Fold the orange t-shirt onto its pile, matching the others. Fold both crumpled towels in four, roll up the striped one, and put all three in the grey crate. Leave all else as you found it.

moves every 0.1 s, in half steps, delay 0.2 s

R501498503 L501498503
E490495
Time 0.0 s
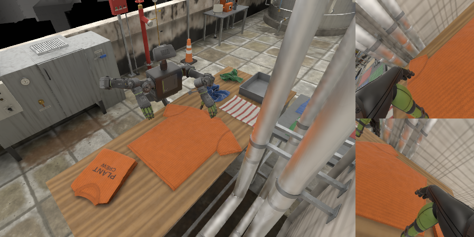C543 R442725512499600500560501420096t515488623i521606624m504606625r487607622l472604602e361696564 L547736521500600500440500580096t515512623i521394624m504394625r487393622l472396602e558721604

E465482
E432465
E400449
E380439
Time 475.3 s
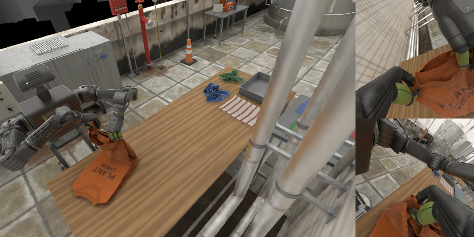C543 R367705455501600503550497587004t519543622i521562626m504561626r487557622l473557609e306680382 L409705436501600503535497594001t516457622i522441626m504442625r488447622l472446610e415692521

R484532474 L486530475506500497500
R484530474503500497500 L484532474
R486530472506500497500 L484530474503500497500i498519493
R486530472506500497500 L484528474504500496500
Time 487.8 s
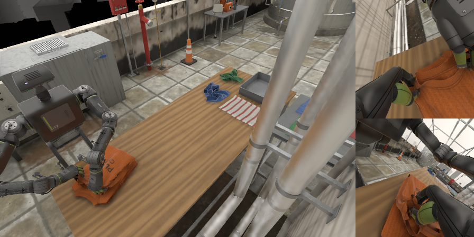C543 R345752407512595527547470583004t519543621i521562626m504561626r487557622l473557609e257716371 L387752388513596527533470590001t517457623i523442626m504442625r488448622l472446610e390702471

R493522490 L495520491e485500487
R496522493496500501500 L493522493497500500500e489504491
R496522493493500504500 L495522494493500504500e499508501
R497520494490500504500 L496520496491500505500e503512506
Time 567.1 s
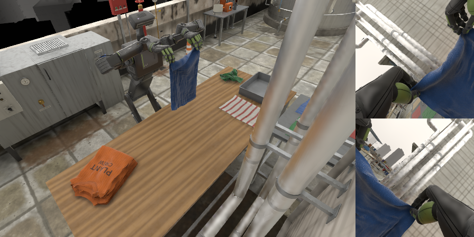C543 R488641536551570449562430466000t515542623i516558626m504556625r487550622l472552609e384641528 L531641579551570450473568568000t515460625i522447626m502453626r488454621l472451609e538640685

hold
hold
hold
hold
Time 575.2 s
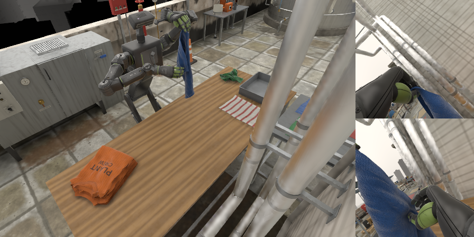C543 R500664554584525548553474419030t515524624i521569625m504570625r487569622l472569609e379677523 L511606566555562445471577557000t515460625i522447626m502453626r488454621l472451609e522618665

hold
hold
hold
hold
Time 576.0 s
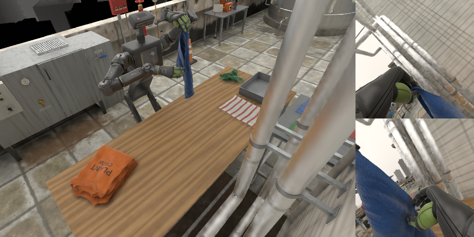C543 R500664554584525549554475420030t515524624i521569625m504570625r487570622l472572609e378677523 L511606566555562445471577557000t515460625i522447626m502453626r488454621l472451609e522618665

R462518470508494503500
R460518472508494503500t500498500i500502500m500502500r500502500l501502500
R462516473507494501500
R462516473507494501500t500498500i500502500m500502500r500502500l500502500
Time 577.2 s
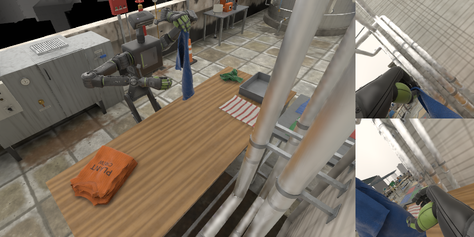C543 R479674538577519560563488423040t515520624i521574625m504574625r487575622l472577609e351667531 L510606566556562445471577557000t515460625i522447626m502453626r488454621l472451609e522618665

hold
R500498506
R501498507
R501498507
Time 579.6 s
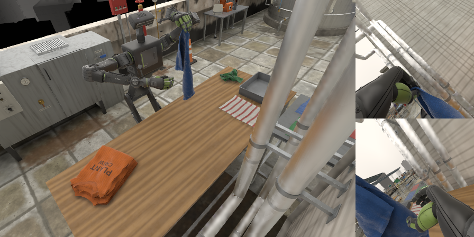C543 R482672539570518569571490430040t515520624i521574625m504574625r487575622l472577609e358652530 L512606565544562435482576562000t515460625i522447626m502453626r488454621l472451609e528624669

R510490501501490499500e527486496 L504498501500522500500
R511490503503490500500e524490496 L506496503499522501500
R511490503501488501500e527488496 L506498503499522501500
R510490501500488500500 L506498503500522500500
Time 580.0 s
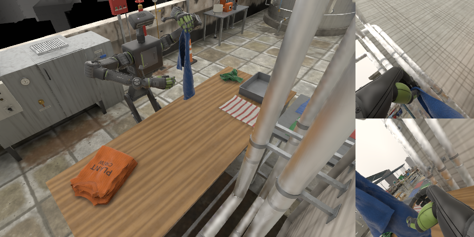C543 R484671538565517574576490436040t515520624i521574625m504574625r487575622l472577609e362648530 L512606564534563430492576564000t515459625i522447626m502453625r488454621l472451609e531628671

R511490500501488499500 L504498501500522500500e511518511
R513490501503488500500e528494494 L504498501500522500500
R511490503503488500500e525498494 L506498500500522500500
R508490503501488499500e525498494 L506496500500522500500
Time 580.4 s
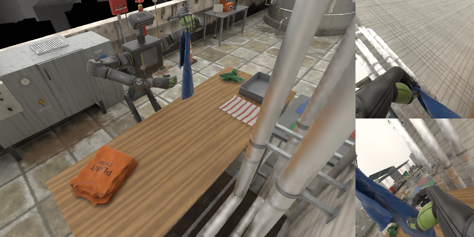C543 R487669538557516581582491444040t515520624i521574625m504574625r487575622l472577609e369645529 L513606564520563425503576564000t515459625i522447626m502454625r488454621l472451609e535633674

R510490501500488500500e525500494 L506498500500522500500
R510490501501488501500 L504498501499522501500
R510492501503488500500 L504498501499522501500
R511490503501490499500e528504494 L504496501500522500500
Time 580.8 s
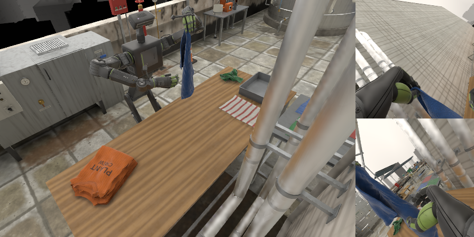C543 R489667538549515586587492452040t515520624i521574625m504574625r487575622l472577609e374644528 L514606563507562422514577563000t515459625i522447626m502454625r488454621l472451609e537638674

R513490501501490499500e527508493 L503498500500524500500
R510490501503488500500e528506494 L503498500499524499500
R510490501503488500500 L504498499499522499500
R510492501501488499500 L504498499500520500500
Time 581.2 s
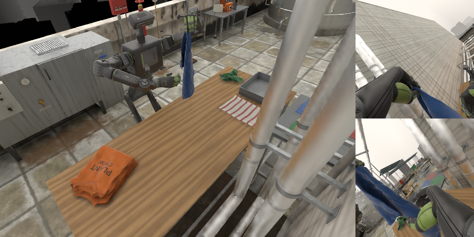C543 R491666538542513590591492458040t515520624i521574625m504574625r487575622l472577609e378645527 L515606562495562422523577560000t515459625i522447626m502454625r488454621l472451609e538641671

R507492501500492500500 L503498500500516500500
R504492501500494500500 L503498503500512500500
L499498504500508500500
R500496503
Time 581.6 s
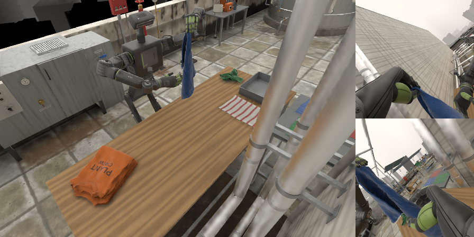C543 R493664538535512593594493466040t515520624i521574625m504574625r487575622l472577609e384645527 L516606562484562423532577556000t515459625i522447626m502454625r488454621l472451609e539646665

hold
hold
hold
hold
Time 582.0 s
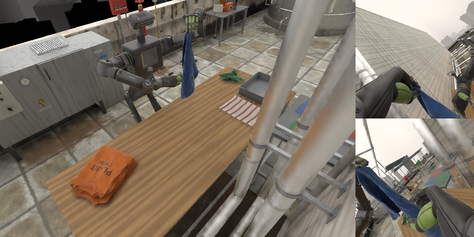C543 R493664538534512593594493466040t515520624i521574625m504574625r487575622l472577609e385645527 L515606562483562424533577555000t515459625i522447626m502454625r488454621l472451609e539647664

R499498501
R497498500
hold
hold
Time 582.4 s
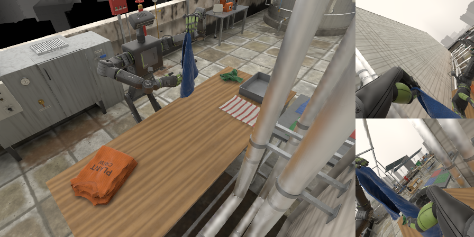C543 R493664538534512593594493466040t515520624i521574625m504574625r487575622l472577609e385645527 L516606562483562424532577555000t515459625i522447626m502454625r488454621l472451609e539647664

hold
hold
hold
hold
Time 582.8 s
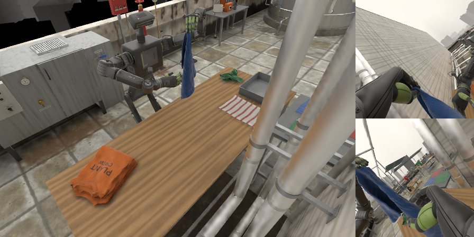C543 R493664537535512593594493466040t515520624i521574625m504574625r487575622l472577609e385645527 L515606562483562424532577555000t515459625i522447626m502454625r488454621l472451609e539647664

hold
hold
hold
hold
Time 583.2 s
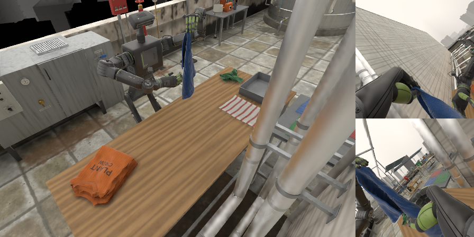C543 R493664537535512593594493466040t515520624i521574625m504574625r487575622l472577609e385645527 L515606562483562424532577555000t515459625i522447626m502454625r488454621l472451609e539647664

hold
hold
hold
hold
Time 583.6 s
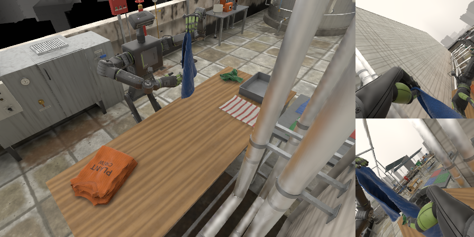C543 R493664537535512593594493466040t515520624i521574625m504574625r487575622l472577609e385645527 L516606562483562424532577555000t515459625i522447626m502454625r488454621l472451609e539647664

hold
hold
hold
hold
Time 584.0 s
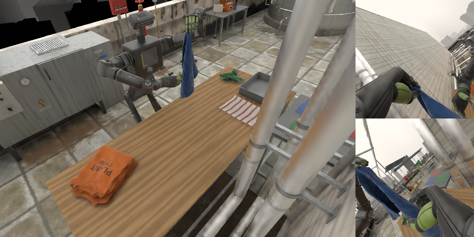C543 R493664537535512593594493466040t515520624i521574625m504574625r487575622l472577609e385645527 L516606562483562424532577555000t515459625i522447626m502454625r488454621l472451609e539647664

hold
hold
hold
R497496511500502500500m500499500r500499500l500499500
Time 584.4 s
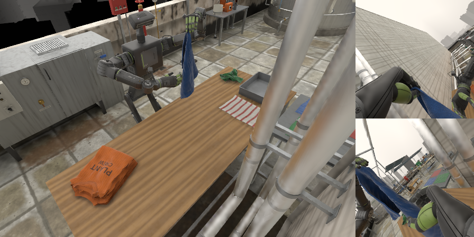C543 R493664537535512593594493466040t515520624i521574625m504574625r487575622l472577609e385645527 L516606562483562424532577555000t515459625i522447626m502454625r488454621l472451609e539647664

R497494523500506500500t500501500m500500501r500498500l500498500
R497492534500510500500t501506500i500497500m500499500
R497492540500512500500t500503500m500497500r500498500l500498500
R499494541500512500500t501507499i500496499m500497499r500498500
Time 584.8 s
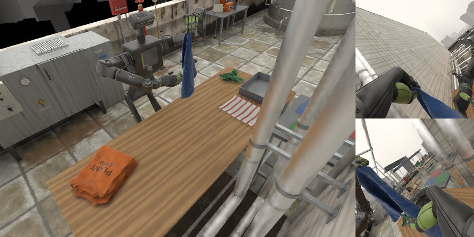C543 R493663541538512592592493462038t515521624i521573625m504574626r487574622l472575609e381644527 L516606562483562424532577555000t515459625i522447626m502454625r488454621l472451609e539647664

R503494540500514500500t500500501i500498500m500497500r500498500l500498500
R507494538500514500500t500504500i500497500m500499500r500498500
R507496538500514500500t499499500i500499500m500498500r500498500l500498500
R510498538500512500500t500506499i500498500m500498500
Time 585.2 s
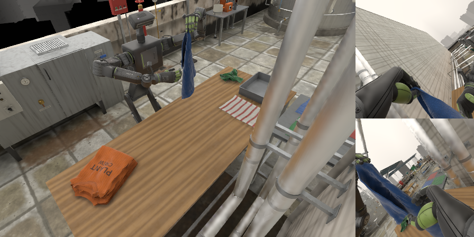C543 R493662549546512588589493454030t515525624i521570625m504571625r487571622l472573609e377645527 L515606562483562424532577555000t515459625i522447626m502454625r488454621l472451609e539647664

R511498537500512500500t500499500i500501500m499500500r500498500l500498500
R513498532500510500500t500503500i500499500m500499500
R516498532500506500500t500498500i500501500m501500500
R520500531500504500500t500503500i500498500m500499500r500495500l500495500
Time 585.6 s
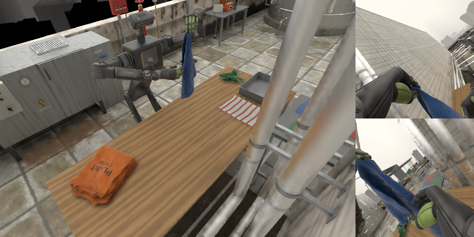C543 R497662557555512583583493445027t515528624i521569625m504570625r487569622l472571609e375649526 L516606562483562424532577555000t515459625i522447626m502454625r488454621l472451609e539647664

R523502531t500498500i500501500r500498500l500498500
R523504531t500503500i500499500m500499500r500497500l501496500
R521504530t500498500m500499500r500502500l501502500
R517502525
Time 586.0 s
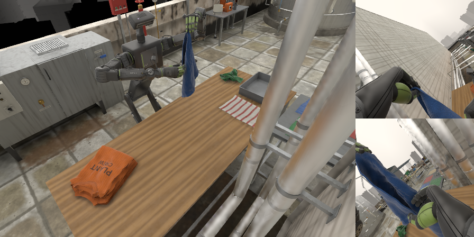C543 R501663563557512582582493444025t515528624i521568625m504569625r487566622l472568609e380655524 L516606562483562424532577555000t515459625i522447626m502454625r488454621l472451609e539647664

R513502518
R506500511501500499500
hold
hold
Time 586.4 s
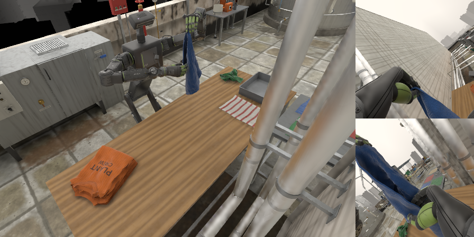C543 R505664567557512582582493444026t515527624i521567625m504568625r487568622l473570609e384660523 L516606562483562424532577555000t515459625i522447626m502454625r488454621l472451609e539647664

hold
hold
hold
hold
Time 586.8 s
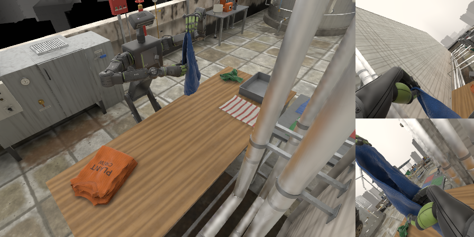C543 R504664567557512582582493444026t515527624i521567625m504568625r487568622l473570609e384661523 L516606562483562424532577555000t515459625i522447626m502454625r488454621l472451609e539647664

hold
hold
hold
hold
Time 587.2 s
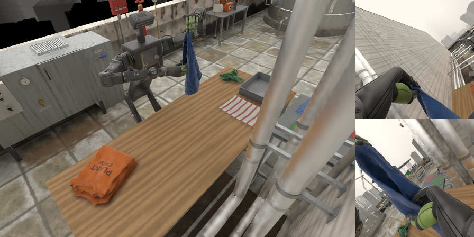C543 R505664567557512582582493444026t515527624i521567625m504568625r487568622l473570609e384661523 L516606562483562424532577555000t515459625i522447626m502454625r488454621l472451609e539647664

hold
hold
hold
hold
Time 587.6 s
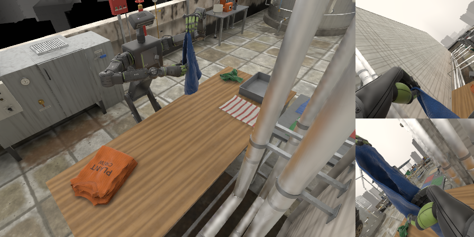C543 R505664567557512582582493444026t515527624i521567625m504568625r487568622l473570609e384661523 L516606562483562424532577555000t515459625i522447626m502454625r488454621l472451609e539647664

hold
hold
hold
hold
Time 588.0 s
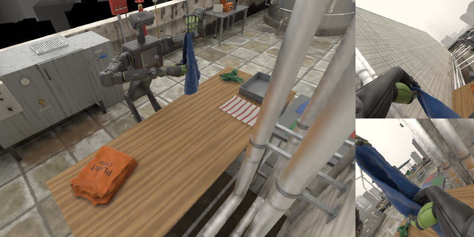C543 R505664567557512582582493444026t515527624i521567625m504568625r487568622l473570609e384661523 L516606562483562424532577555000t515459625i522447626m502454625r488454621l472451609e539647664

hold
hold
hold
hold
